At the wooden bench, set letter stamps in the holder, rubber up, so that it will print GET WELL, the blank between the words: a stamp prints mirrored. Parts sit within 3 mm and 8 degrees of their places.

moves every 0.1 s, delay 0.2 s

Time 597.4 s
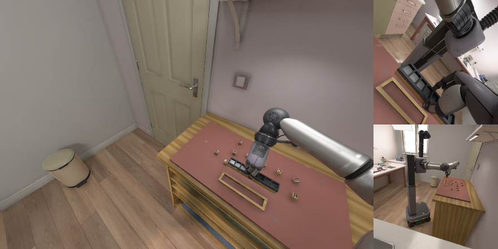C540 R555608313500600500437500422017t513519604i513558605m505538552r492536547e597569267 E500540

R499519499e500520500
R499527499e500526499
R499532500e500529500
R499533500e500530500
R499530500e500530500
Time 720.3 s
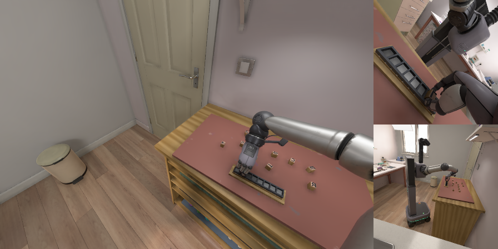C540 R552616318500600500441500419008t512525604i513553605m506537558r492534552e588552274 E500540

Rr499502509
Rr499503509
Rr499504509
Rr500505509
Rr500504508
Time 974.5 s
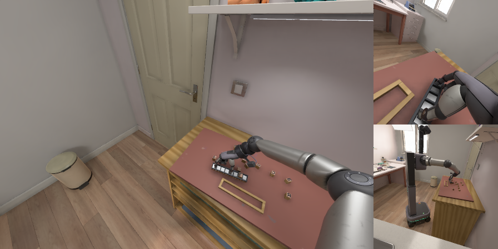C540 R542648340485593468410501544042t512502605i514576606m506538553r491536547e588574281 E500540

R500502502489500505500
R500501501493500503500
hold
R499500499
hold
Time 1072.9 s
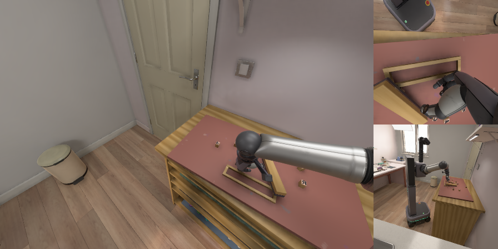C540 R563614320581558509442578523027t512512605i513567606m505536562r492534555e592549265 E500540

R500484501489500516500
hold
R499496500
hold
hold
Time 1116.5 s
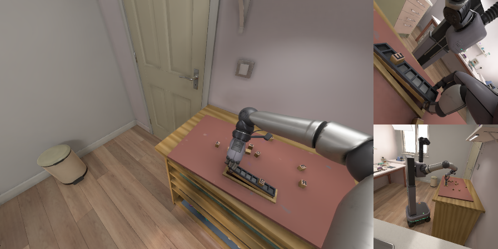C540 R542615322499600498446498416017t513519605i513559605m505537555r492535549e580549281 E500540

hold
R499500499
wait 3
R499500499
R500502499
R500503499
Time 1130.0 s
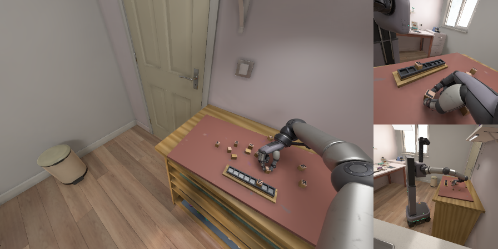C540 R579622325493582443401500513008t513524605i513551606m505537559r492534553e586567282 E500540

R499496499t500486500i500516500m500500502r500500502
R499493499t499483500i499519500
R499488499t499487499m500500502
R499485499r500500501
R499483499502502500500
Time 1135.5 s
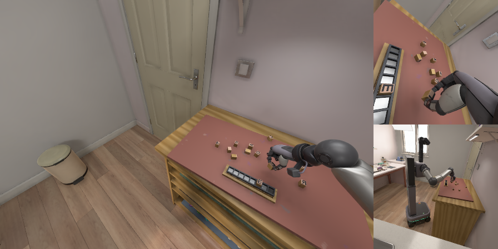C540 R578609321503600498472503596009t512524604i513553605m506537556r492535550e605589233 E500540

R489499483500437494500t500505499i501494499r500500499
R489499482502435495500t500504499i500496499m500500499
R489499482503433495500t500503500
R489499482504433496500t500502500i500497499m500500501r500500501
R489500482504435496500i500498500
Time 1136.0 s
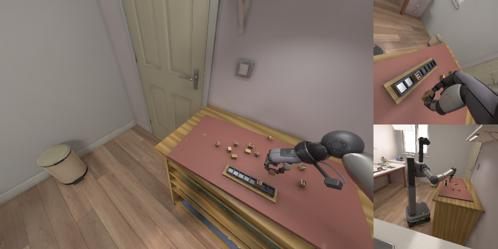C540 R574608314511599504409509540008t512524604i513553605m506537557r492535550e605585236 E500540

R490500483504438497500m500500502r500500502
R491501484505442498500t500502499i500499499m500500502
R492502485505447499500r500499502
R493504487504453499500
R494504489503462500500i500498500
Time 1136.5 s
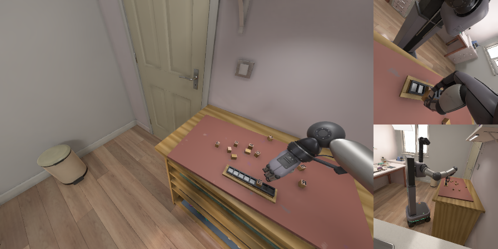C540 R570609308505598519413514453009t512524605i513554605m506537559r492535552e605575243 E500540

R495504492502471500500t501506499i501494499
R497502495502481500500t501507498i501492498m500500498r500501498
Rm500500497r500500498
R499500499t501506499i501494499r500500498
Rt500505499i501495499m500500498r500500498
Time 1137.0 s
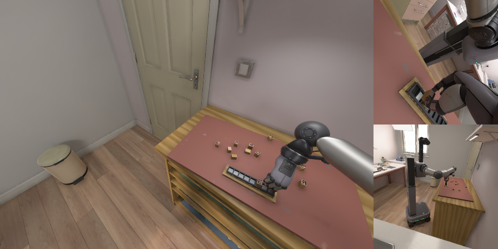C540 R568610304495597524444517419008t513524604i513553605m506537559r492534552e605571246 E500540

Rt500506499i501494498m500500498
Rt500505499i500495498
R499500500t500503499i500497499
R499504501498500501500t500503500i500498500m500500501r500500501
R499508502497500503500t501504499i501496499m500500502
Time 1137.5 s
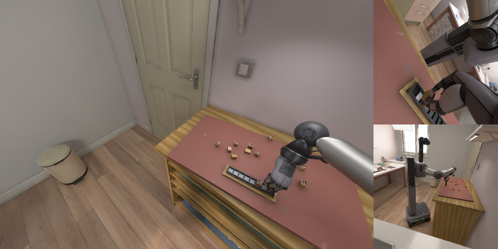C540 R568610304495597524445517418008t512524604i513553605m506537556r492534550e604571246 E500540

R499510502t501505499i501495499
R499510501t501504499i501496499
R499508500499500500500t500503499i500497499
R499506499t500502500m499500501r500500501
R499504499499500499500i500498500
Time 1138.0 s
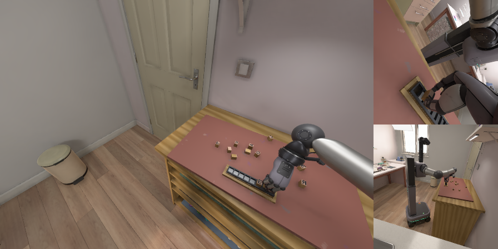C540 R568614304492597521445514418008t513524604i513553605m506537557r492534551e604571247 E500540

R498502499498501497500t500504499i500496499m500500501
R496502499496502491500
R494502501495502487500t500503499i500497499
R495503501496502487500
R496503501498502490500
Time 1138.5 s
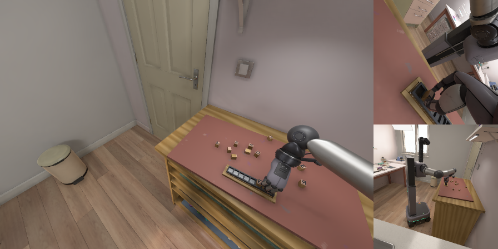C540 R567616304498598518444514418009t512524604i513553605m506537558r492534552e604570248 E500540

R498502500500501494500t500504499
Ri500496499
Ri501496499
R499499500t501505499i501495499m500500499r500500499
hold
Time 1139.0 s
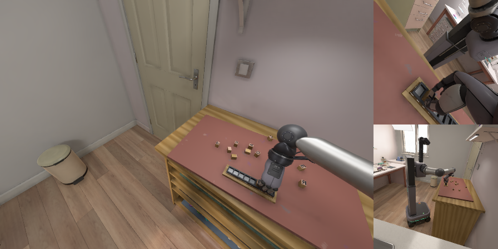C540 R567617304510598516445519419009t512524604i513553605m506537558r492534552e603565252 E500540

Rt500505499
R499500500500501499500t500510498i501490497
R498501500500501497500t501517495i502483494m500500498r500501499
R498502500500501496500t502519493i503481492r500501498
Rt502518494i503482493m500500497
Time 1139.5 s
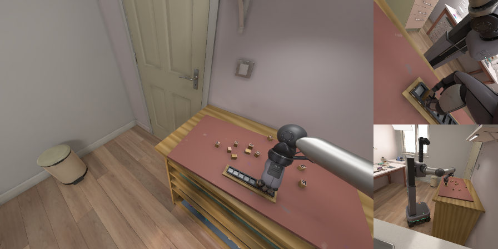C540 R567617304510598516444519419007t512525604i513553605m506537557r492534551e602565252 E500540

R499501500t502516495i503484494r500501498
R499501499m500500498r500501498
Rt502515496i503486495m500501498
Rt501514496i502487495
R499500500t501514496i502488496r500500499
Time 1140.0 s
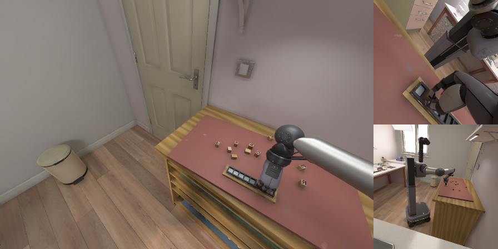C540 R567617304514598516445521419007t513524604i513551605m506537554r492536548e602565252 E500540

Rt501513496
Rt501514496
R499501500i501488496
R500501500499500500500
R500502501497501502500
R501502502494501504500
R501502503492501505500
R501502503492500505500
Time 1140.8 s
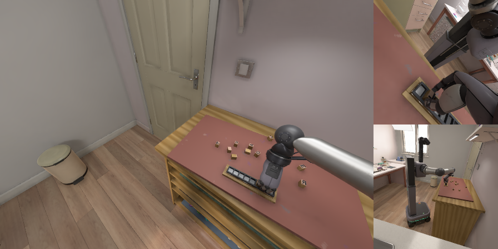C540 R567617304513598515444519419008t513524604i513551605m506538553r492536547e602565253 E500540

R501502503493500504500
R501502502495500503500t501513497i502489497
R500502501
hold
Rt501511497i501490497
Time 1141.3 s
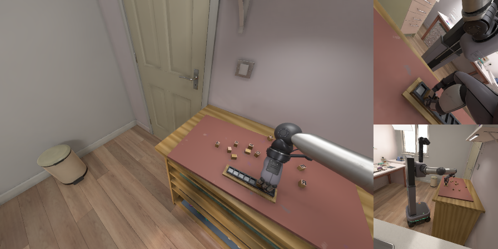C540 R567618305507600504443507418008t513524604i513551605m506538553r492536547e601563257 E500540

Rt501510497i501492497
Rt501508498i501493498
Rt501507498i501495498m500500501r500500501
Rt500504499i500497499
R499501500t500501500i499500500m500500499r500500499
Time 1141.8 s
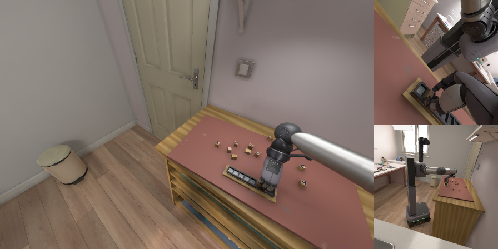C540 R567618305506600503443506418008t513524605i513551605m506538553r492536547e601562257 E500540

R499500500t500499500i500501500m500500499r500500499
Rt500498500i500503500
R499499500t500496500i500504500
Ri500504500
Rt500498500m500499503r500499502
R499499500i500502501m500499506r500498505
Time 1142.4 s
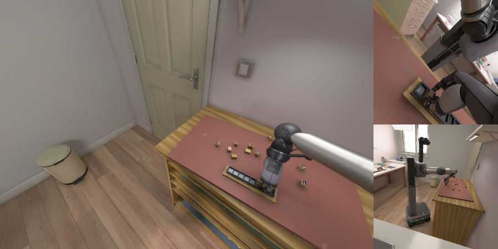C540 R567618305506600503443506418012t512521605i513554605m506538552r492536547e600562257 E500540

Rt500501500m499499507r500498506
Rr500498505
Ri500501500m500500504r500500504
Rm500500502r500500503
Rm500500502
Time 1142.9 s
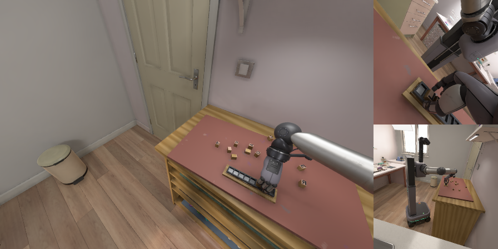C540 R567618305506600503443506418015t512520605i513558606m505536559r492534552e600562257 E500540

hold
hold
Rm500501501
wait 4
Rt500498500i500501500
Rt500496500i500504500
hold
hold
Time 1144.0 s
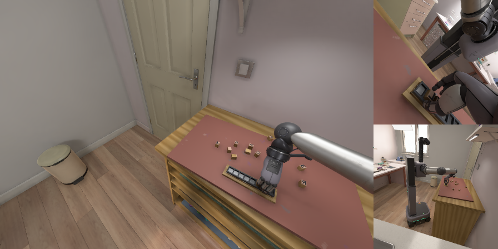C540 R567618305506600503443506418016t512519605i513560606m505537562r492534555e600562257 E500540

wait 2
R499497500
R499494500
R499489500
R499486500
R499485501499503500500
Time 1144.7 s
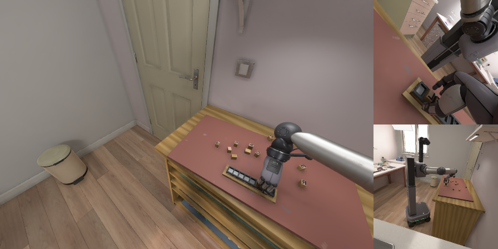C540 R567617305506600503443506418021t512516605i513563606m505537562r492534555e600562257 E500540

R498485502498507499500
R497487506498514498500
R495489510497520497500
R494493514496527497500
R493497517494533496500
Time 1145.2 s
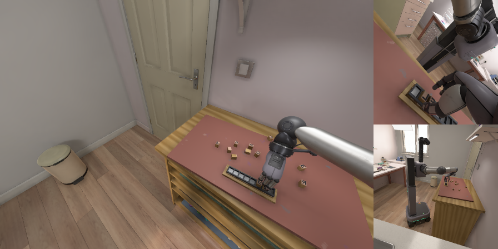C540 R567611306507600502437506423021t512516605i513563606m505537562r492534555e600561257 E500540

R492499519493539496500
R491499521492543497500
R491499523491547498500e500502502
R491500524491549499500
R492500525490552501500
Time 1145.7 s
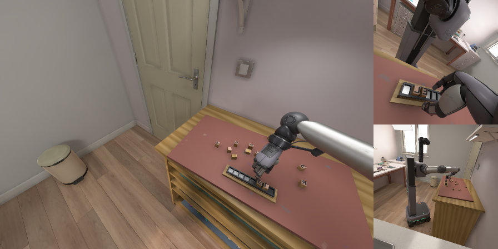C540 R564610313510599489408505461021t512516605i513563606m505537562r492534555e598558259 E500540

R492500525490554502500
R492499526490555504500
R492499525491555506500
R492500524492554507500
R493500523493553508500
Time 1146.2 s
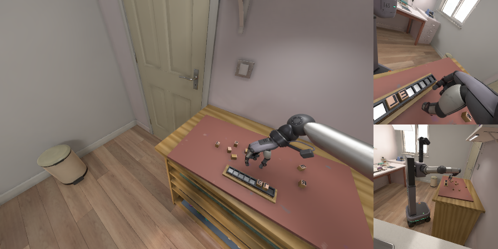C540 R561610323493596472406503534021t512516605i513563606m505537562r492534555e599560258 E500540

R493500522495551509500
R493500520496548509500e508514480
R493502518498545509500e508520482
R493505517499541509500e507523486
R493509515500537508500e505521491
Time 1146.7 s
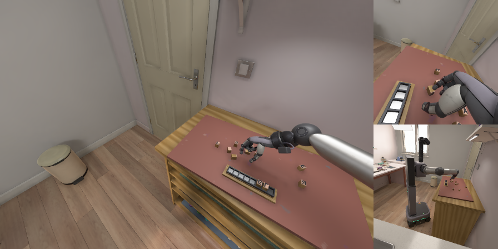C540 R557610333463591480455502589021t512516605i513563606m505537562r492534555e602563250 E500540

R494512513500532507500e504517493
R495512509500525505500
R496510506501517504500
R497505504501510502500
hold
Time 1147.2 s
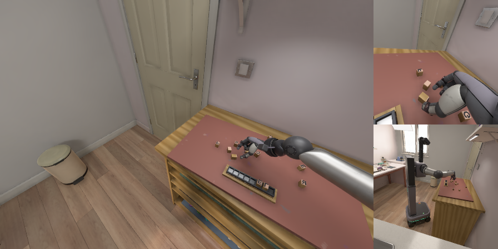C540 R554614340449586502505501600021t512516605i513563606m505537562r492534555e604570246 E500540

hold
R499500500
hold
hold
R498506500t501507500i500491500
R496513500500499500500t500507500i500489500
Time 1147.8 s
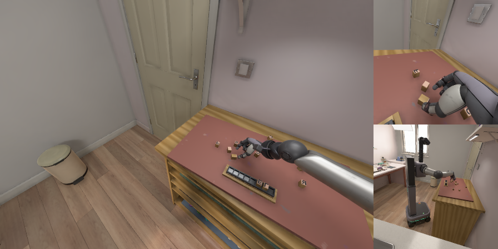C540 R554616341447585507514500599021t512516605i513563606m505537562r492534555e604571246 E500540

R495517500t500507500i500494500
R494518500500499500500t500506500i500495500
R495515500500499500500t500502499i500496499
R496511500500499500500t501506498i501491498m500500498r500500499
R497506500t500502500i500499500m500499500r500500501
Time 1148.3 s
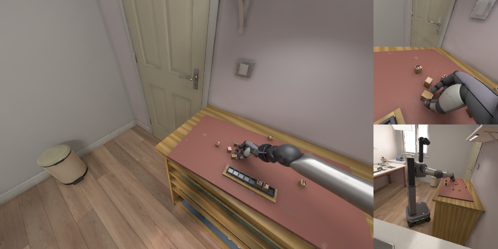C540 R552621341447585507513500599008t513524605i513554606m505537562r492534555e604569248 E500540

Rt499500500i500499500
Rt499504499i500496499m500499500r500500499
Rt500506498i501493498m500500497r500500497
R499501500i501494498
Rm500500497r500500498
Rt500506499m500500497r500500498
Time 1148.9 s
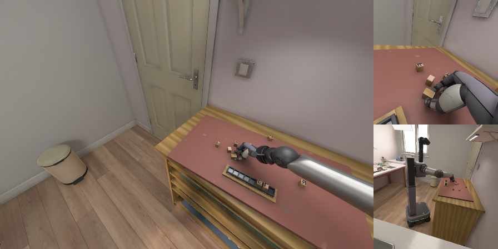C540 R552623341447585507512500599005t513526604i513550605m505536560r492534554e604568249 E500540

Ri501494498r500500498
R499498500m500500497r500500498
R499494500t500507498r500500498
R499487500m500500498r500501498
R499479500
R500475498500500497500t500506499m500501499
R503473496499500493500
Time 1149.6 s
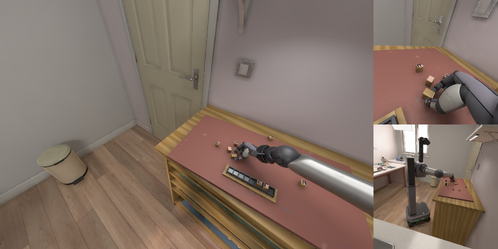C540 R552622341447585506512500599005t513526604i513550605m506536556r492534550e604568249 E500540

R507476493498500486500e501501495
R512481491497500479500e501499496
R516488488497500472500t501505499i501496499r500501500e500498499
R519493486496501466500t501504499i500497500m500500501e498493504
R520496484496501462500t501503499i500498500m500500502r500500501e496486506
